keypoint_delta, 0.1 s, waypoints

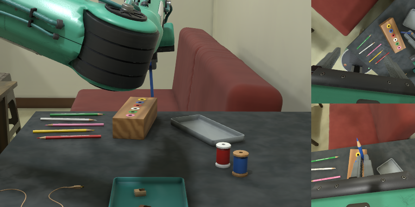R -12 207 1205, 4 70 71, 100 -7 2, 5. L -162 69 1315, 0 100 0, 60 0 -80, 110. Camera 355, 0 24 97, 100 0 0

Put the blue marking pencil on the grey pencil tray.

R525487506504532458493532461 L500500500499499500499500500
